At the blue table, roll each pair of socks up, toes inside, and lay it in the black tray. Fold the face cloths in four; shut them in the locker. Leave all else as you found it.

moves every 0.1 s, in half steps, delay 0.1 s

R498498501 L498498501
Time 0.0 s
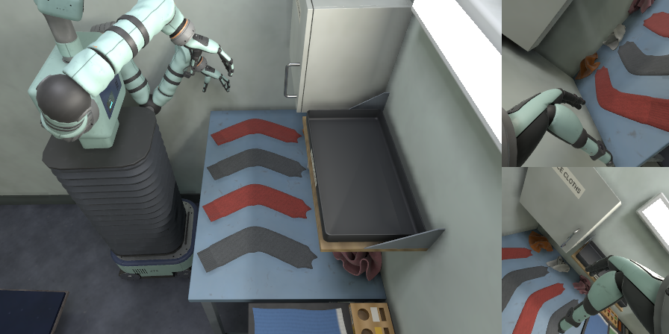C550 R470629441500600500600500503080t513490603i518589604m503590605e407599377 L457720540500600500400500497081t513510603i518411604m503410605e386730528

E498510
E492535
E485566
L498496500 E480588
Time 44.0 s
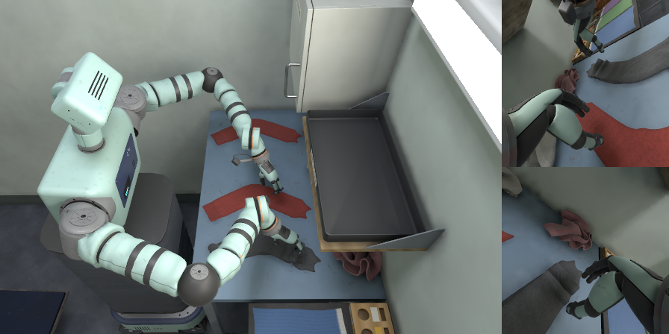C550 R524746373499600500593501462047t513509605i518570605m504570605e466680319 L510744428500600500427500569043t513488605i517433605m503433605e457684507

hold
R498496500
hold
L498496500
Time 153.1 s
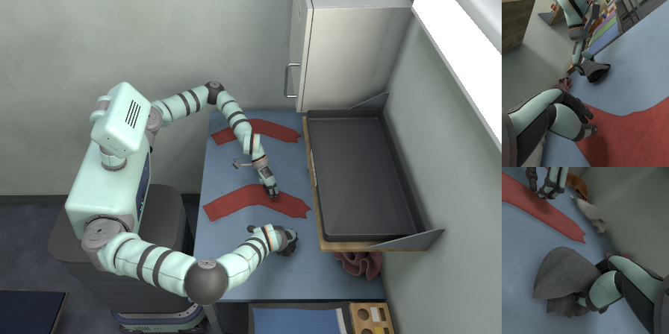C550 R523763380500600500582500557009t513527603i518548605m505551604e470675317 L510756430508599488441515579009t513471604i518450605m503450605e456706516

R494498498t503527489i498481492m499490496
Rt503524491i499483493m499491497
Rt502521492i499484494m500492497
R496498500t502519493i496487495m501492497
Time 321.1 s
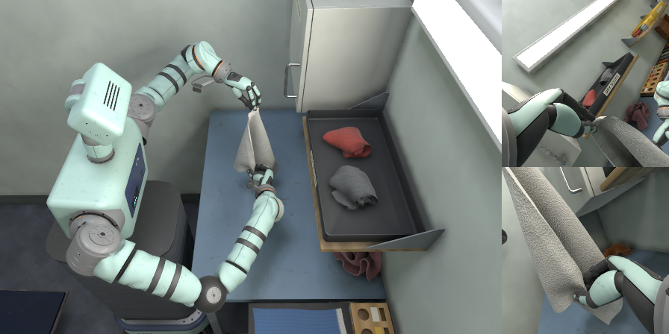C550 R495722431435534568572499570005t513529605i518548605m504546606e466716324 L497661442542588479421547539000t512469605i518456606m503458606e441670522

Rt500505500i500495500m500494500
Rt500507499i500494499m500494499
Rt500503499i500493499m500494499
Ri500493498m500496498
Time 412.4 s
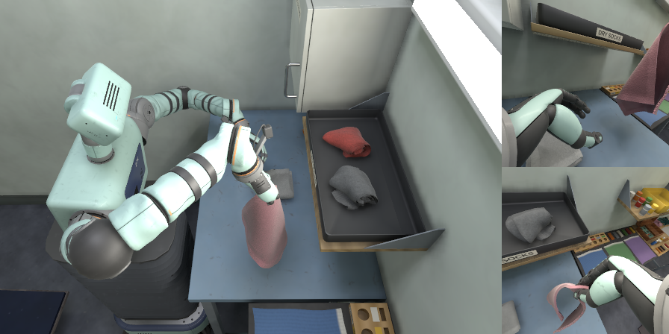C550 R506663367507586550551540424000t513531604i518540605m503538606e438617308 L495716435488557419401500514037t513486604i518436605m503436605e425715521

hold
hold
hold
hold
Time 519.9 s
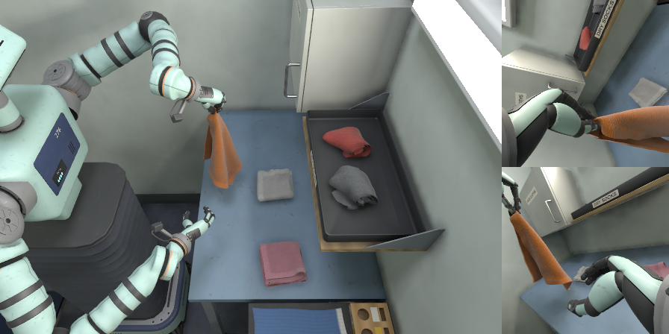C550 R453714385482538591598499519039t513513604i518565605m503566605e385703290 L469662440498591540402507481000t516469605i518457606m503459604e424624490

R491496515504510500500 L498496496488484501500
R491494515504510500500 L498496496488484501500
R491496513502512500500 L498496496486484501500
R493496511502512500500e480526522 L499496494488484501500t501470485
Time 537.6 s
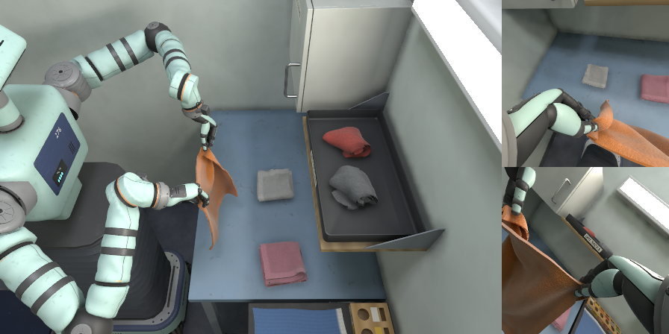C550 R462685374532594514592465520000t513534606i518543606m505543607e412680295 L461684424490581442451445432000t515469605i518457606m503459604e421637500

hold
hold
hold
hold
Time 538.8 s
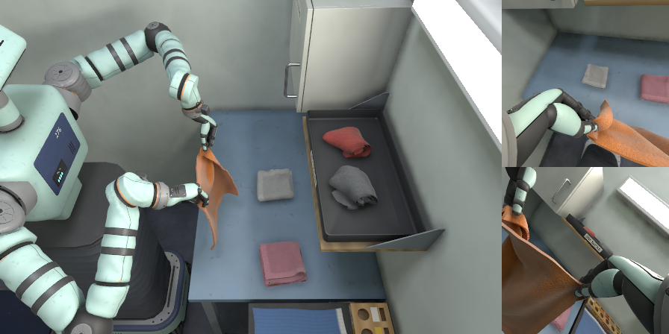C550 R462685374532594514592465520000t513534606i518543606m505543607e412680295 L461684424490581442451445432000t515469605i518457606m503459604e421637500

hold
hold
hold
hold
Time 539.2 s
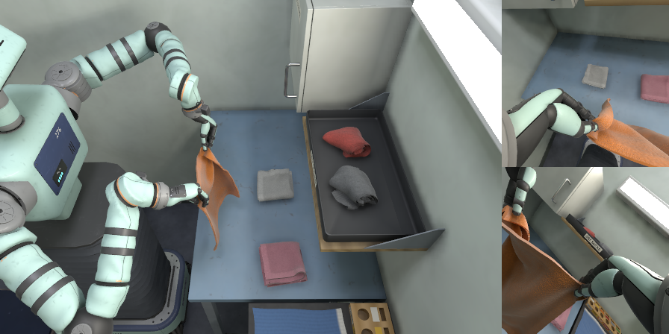C550 R462685374532594514592465520000t513534606i518543606m505543607e412680295 L461684424490581442451445432000t515469605i518457606m503459604e421637500

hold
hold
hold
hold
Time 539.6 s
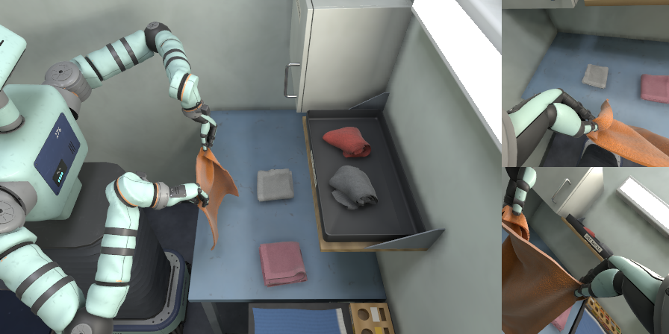C550 R462685374532594514592465520000t513534606i518543606m505543607e412680295 L461684424490581442451445432000t515469605i518457606m503459604e421637500

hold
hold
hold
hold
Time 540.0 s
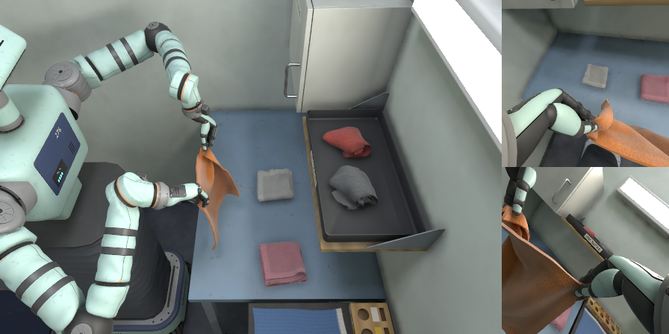C550 R462685374532594514592465520000t513534606i518543606m505543607e412680295 L461684424490581442451445432000t515469605i518457606m503459604e421637500

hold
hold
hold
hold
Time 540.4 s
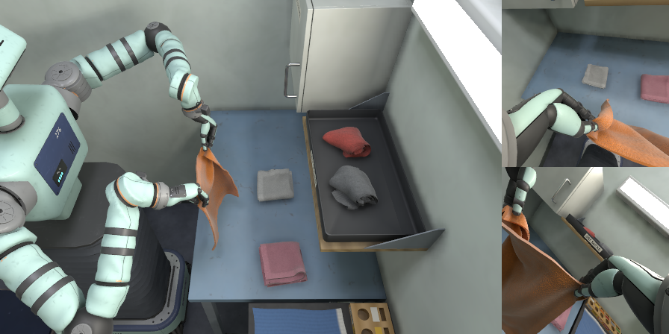C550 R462685374532594514592465520000t513534606i518543606m505543607e412680295 L461684424490581442451445432000t515469605i518457606m503459604e421637500

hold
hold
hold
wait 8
R487500509500496504500 L485504511
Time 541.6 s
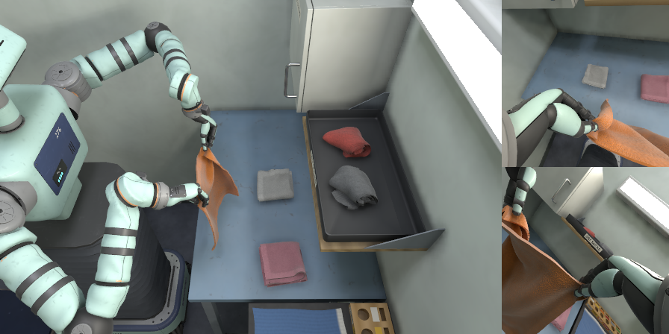C550 R462685374532594514592465520000t513534606i518543606m505543607e412680295 L461684424490581442451445432000t515469605i518457606m503459604e421637500

R476504518499492506500 L474510522500500502500
R472506521501492506500 L469512527
R472506521501492508500 L469514527500498504500
R472506519501492508500 L471514525
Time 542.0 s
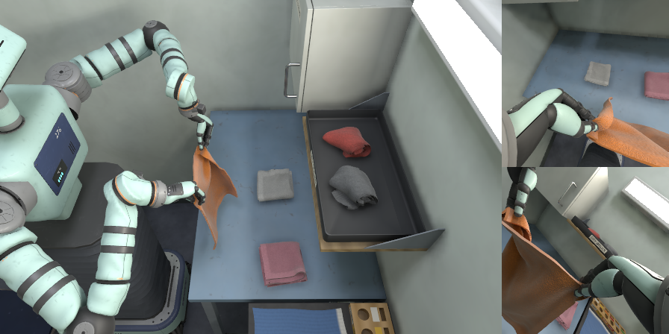C550 R458686377528595516592469524000t513534606i518543606m505543607e412681296 L457687427489581442451445432000t515469605i518457606m503459604e418638504

R474508520501492508500 L472512523
R474508520501492508500 L470512523502500504500
R472506519499492508500 L471512525
R472506519499490508500 L471514525
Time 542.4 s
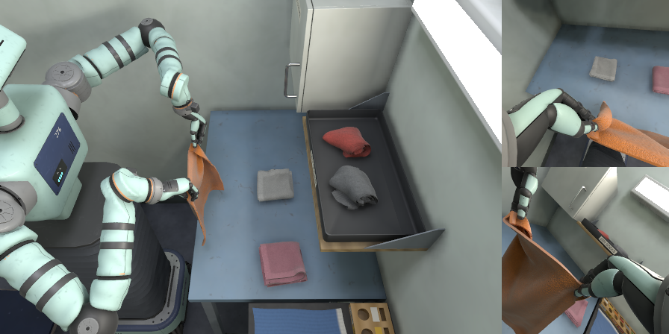C550 R452688382521596518592474529000t513534606i518543606m505543607e414682298 L451690433488581442453444432000t515469605i518457606m503459604e414639509

R472506519501490506500 L469514525500498504500
R474506520501492506500 L469512525
R474506520501492508500 L472512523
R472506519501492508500 L472512523500500502500
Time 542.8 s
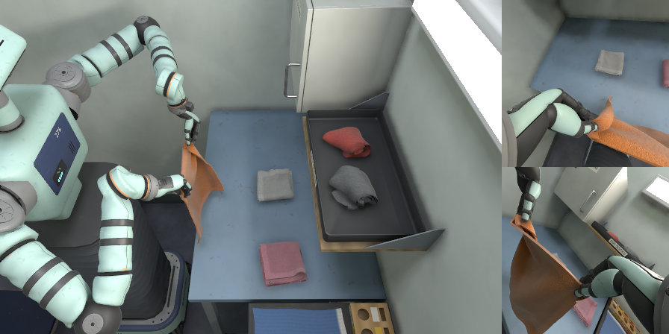C550 R446691386515597520591479535000t513534606i518543606m505543607e415682300 L445694439487580442455443431000t515469605i518457606m503459604e408639515

R474508518501492508500 L471514525500500504500
R474508518501492508500 L471512525500498504500
R474506518501492508500 L472512521
R484506504 L481518506502500502500
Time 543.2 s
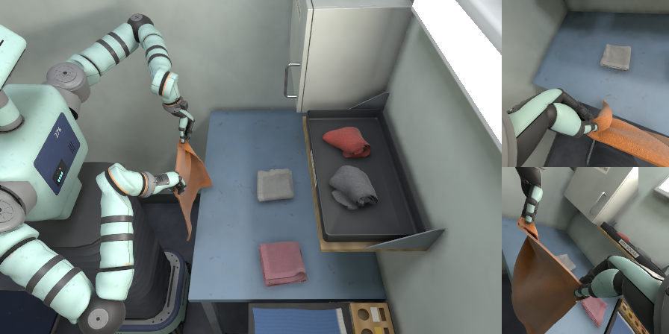C550 R441693391508597521590484540000t513534606i518543606m505543607e416683303 L439697444486580442456442431000t515469605i518457606m503459604e402640520

R495508491 L493522491
R499510486 L500522484
R502508484 L500522484
R499508486 L500522484
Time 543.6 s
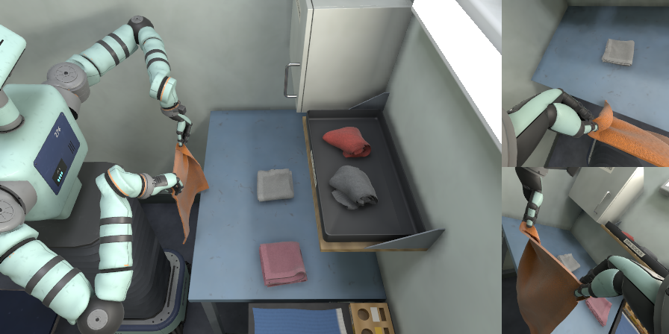C550 R439695390505598522590486542000t513534606i518543606m505543607e414685302 L437702444485580442457442431000t515469605i518457606m503459604e402642519

R499508486 L499520486
R499508486 L497522486
R499508486 L497522486
R502504484 L502516482e515528489
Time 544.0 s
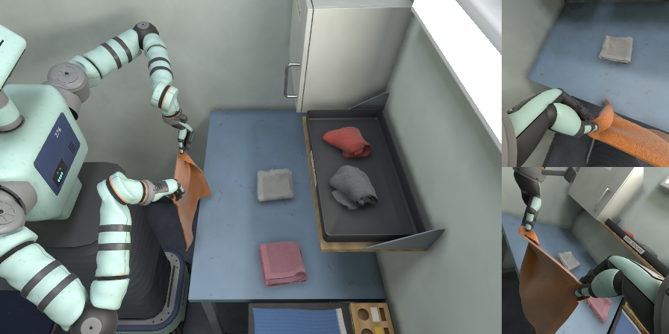C550 R439698387505598522590486542000t513534606i518543606m505543607e411687299 L437708441485580442457442431000t515469605i518457606m503459604e406646517

R506502478 L504512476e519522486
R506502476 L506510474
R506502476 L506510474
R506500478 L504510474e522506480
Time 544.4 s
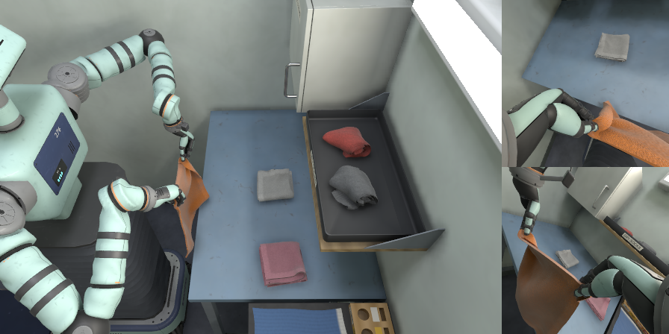C550 R441699383505597522590486542000t513534606i518543606m505543607e407687295 L438712436485580442457442431000t515469605i518457606m503459604e410651514

R506500478 L504510476e527478472
R506502478 L506510476e529454471
R506502478 L506510474e532448461
R506500476 L504510474e530442459
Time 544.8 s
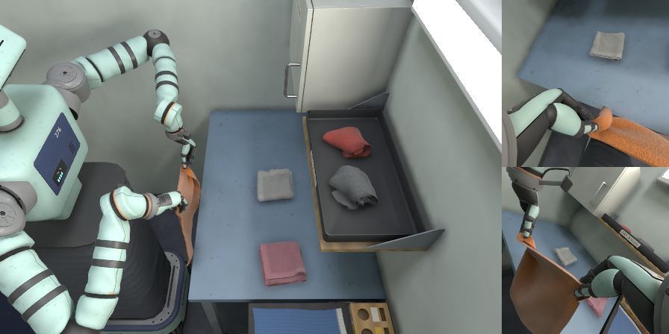C550 R442700379505597522590486542000t513534606i518543606m505543607e404686291 L440715431485580442457442431000t515469605i518457606m503459604e416647508

R506500478 L504508478e526444456
R503498488 L503502488e515464473
Le505488490
hold
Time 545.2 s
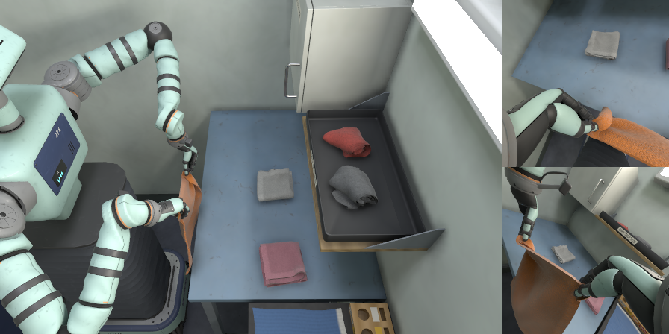C550 R444701374505597522590486542000t513534606i518543606m505543607e401686287 L442717426485580442457442431000t515469605i518457606m503459604e421636499

hold
hold
hold
hold
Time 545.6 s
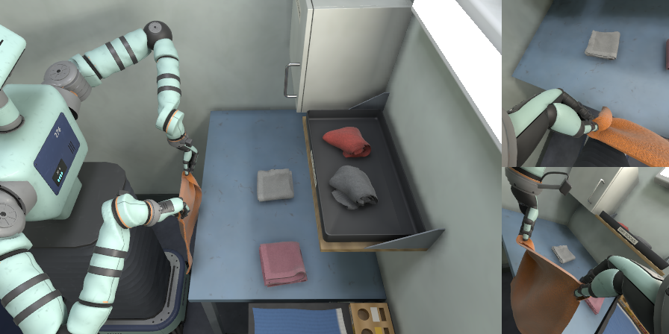C550 R444701375505598522590486542000t513534606i518543606m505543607e401686288 L442717426485580442457442431000t515469605i518457606m503459604e421636499

hold
hold
hold
hold
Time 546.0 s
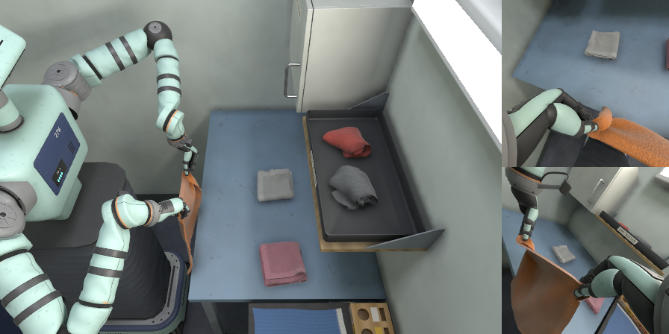C550 R444701375505597522590486542000t513534606i518543606m505543607e401686288 L442717426485580442457442431000t515469605i518457606m503459604e421636499

hold
hold
hold
hold
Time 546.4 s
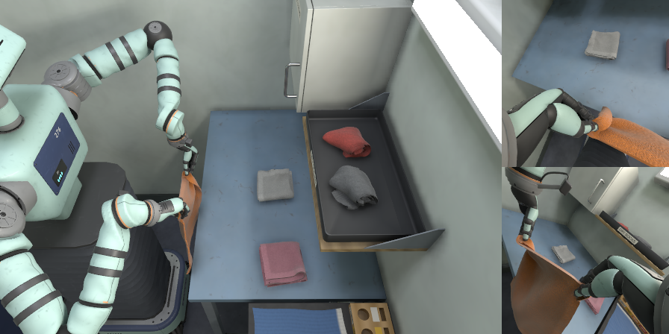C550 R444701375505597522590486542000t513534606i518543606m505543607e401686288 L442717426485580442457442431000t515469605i518457606m503459604e421636499

hold
R509502493500502498500 L509496495500500498500
R519508488500504496500 L521496490498500496500
R524512484498504496500 L525496488499500494500
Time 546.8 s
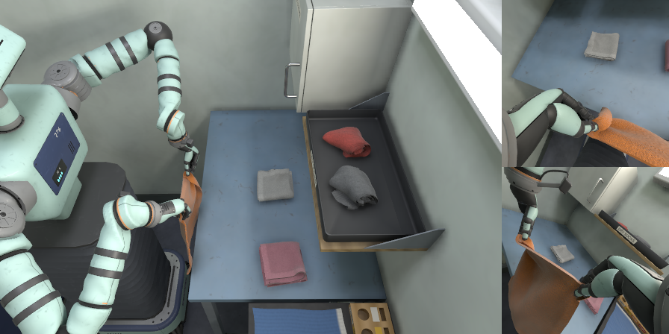C550 R446702374506597522590485541000t513534606i518543606m505543607e400686287 L443717425486580442456442431000t515469605i518457606m503459604e422636499

R524510484498504496500 L525494488499500494500
R521510486500506496500 L523494488499500494500
R521510486500506496500 L523494488499498494500
R521510486500504496500 L523494488499498494500
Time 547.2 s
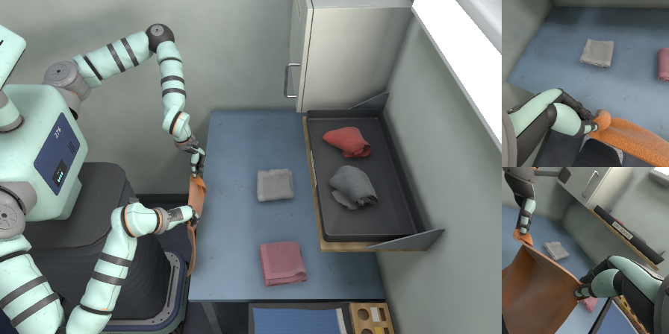C550 R451705370510597521591483538000t513534606i518543606m505543607e398688287 L449716422489580441454444431000t515469605i518457606m503459604e423637496

R521510486501504494500 L525494488499500494500
R521510486499506494500 L525494488501500492500
R521510486498506496500 L523496488501500492500
R525510490500506496500 L527498494
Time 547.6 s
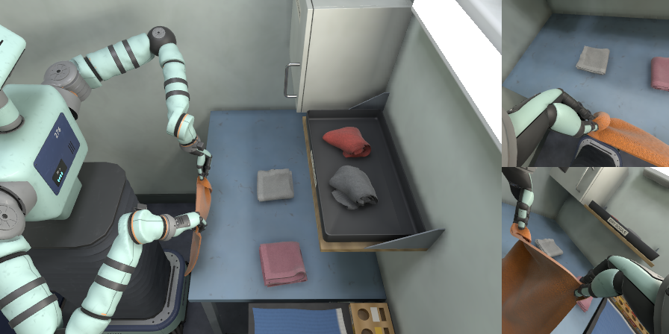C550 R457708367514597520592480534000t513534606i518543606m505543607e396689286 L455716420493581441452446431000t515469605i518457606m503459604e425637493

R528510497499506494500 L528502499500498496500
R528510501499504492500 L528502501503498494500
R528510501499504492500 L528502501503498494500
R528510499499506492500 L528502501503498494500
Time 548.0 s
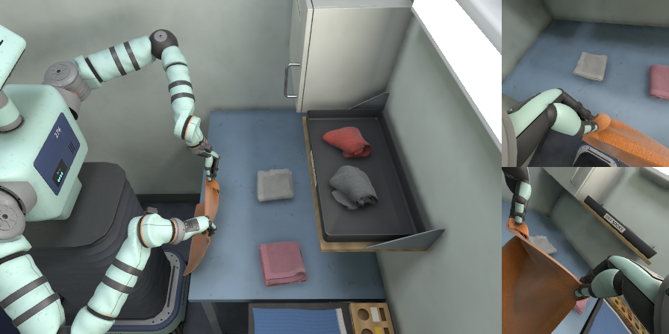C550 R464711366519596519592476531000t513534606i518543606m505543607e396692288 L462717419496582442450448430000t515469605i518457606m503459604e427638491

R528510499499506492500 L528502501503498494500
R528510499501506492500 L528502501503498494500
R528508499499506492500 L530502501503498494500
R528508499499506494500 L530502501503500494500
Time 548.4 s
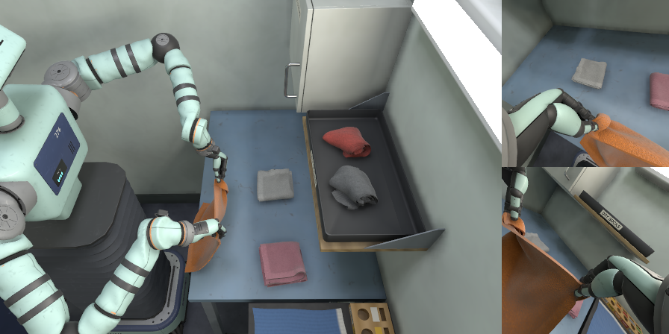C550 R471714365525595518592471527000t513534606i518543606m505543607e397694291 L469718419500583444450452429000t515469605i518457606m503459604e428640488

R528510499499504494500 L528502501503500494500
R528510499499504492500 L528502501501498494500
R526510498499506492500 L528502501501498494500
R526512500498504498500 L526506500503498494500
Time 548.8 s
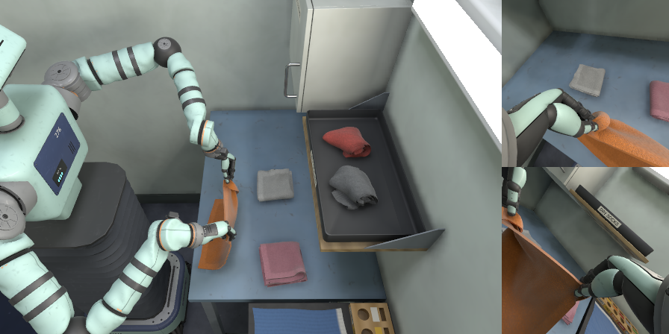C550 R478716365530594516591467524000t513534606i518543606m505543607e398697294 L477719419503584445448454428000t515469605i518457606m503459604e429642486

R526514502500500504500m500486492 L526510500503498494500
R526514502500498504500 L526512502503498494500
R528514503498498504500 L526510504503498494500
R526514502497498506500 L524510502503498494500
